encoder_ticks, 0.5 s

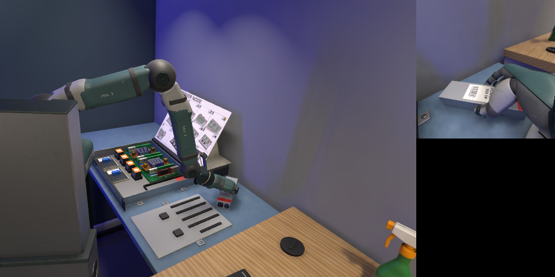R joints 80 64 103 -40 56, 200 -609 883, 57 -36 -74, -53 -85 0, 32, tips 12 14 124, 16 78 126, 6 44 63. Torso joints 766. Base. Camera -763 -313 1548, 90 -18 -40, -15 -98 9
2962,2776,3216,1588,2685,32,12,14,124,16,78,126,6,44,63,766,0,0,2048

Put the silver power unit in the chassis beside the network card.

2967,2786,3220,1555,2713,17,20,29,123,16,62,123,6,44,63,766,0,0,2048
